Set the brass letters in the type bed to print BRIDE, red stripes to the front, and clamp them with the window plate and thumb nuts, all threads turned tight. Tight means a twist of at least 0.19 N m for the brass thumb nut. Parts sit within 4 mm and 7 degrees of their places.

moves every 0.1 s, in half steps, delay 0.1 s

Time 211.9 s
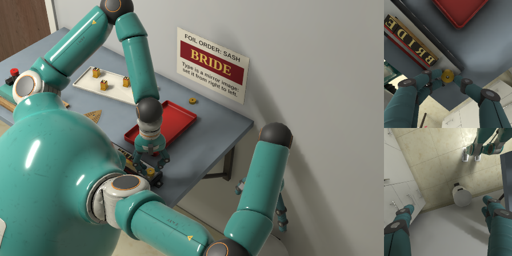C543 R549749442500600500440500580126t500425646i512574647m488574647e521707374 L477790509500600500595500531022t500520645i512481647m488481647e452681558

L499500502502382501500
L501500503502384501500
L500500500500384500500
L500500500501386498500
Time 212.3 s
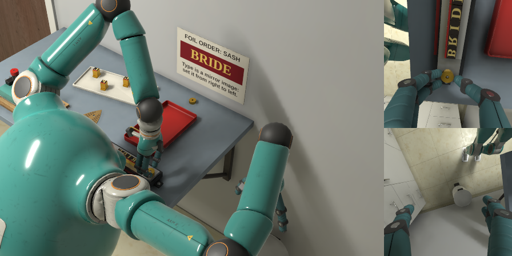C543 R549749442499600500440500580126t500425646i512574647m488574647e521706374 L477790509500600499526501597022t500520645i512481647m488481647e451675550

L499502502502398501500
L500506500502416501500t500496500i500504500m500505500
L502508501500440500500t500495500i500505500m500506500
L502508501500460500500t500495500i500505500m500506500
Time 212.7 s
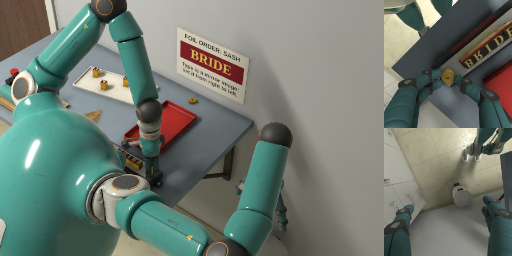C543 R549749442500600500440500580126t500425646i512574647m488574647e521706374 L477791509500600500474500597017t500518646i512483647m488485647e450670541

L500506500t500501500i500500499m500506500
L500506500500496500500t500497499i500502499m500502499
Lt500493498i500505499m500504498
Lt500489496i500507498m500505497
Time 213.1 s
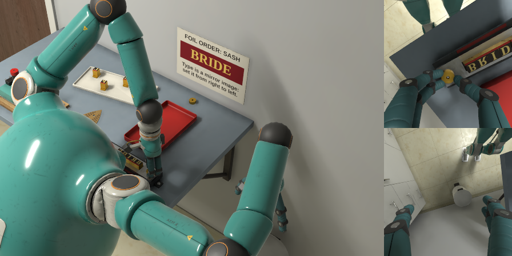C543 R549749442500600500440500580126t500425646i512574647m488574647e521706374 L477791509500600500465500594016t500518646i512484646m488487647e451670539

hold
hold
L500504500500516500500
L500506500500532500500
L500506500500552500500
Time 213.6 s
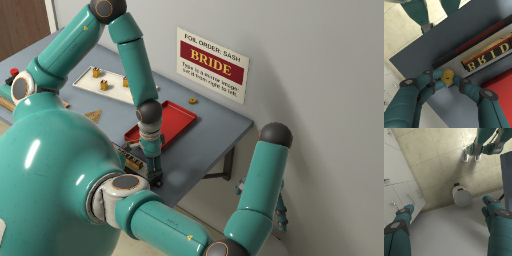C543 R549749442500600500440499580126t500425646i512574647m488574647e521706374 L477791510500600500480500598015t500517645i512483646m488487646e451670540

L501504498500574500500
L498504499497592501500
L498506499497604501500
L498506499500610500500
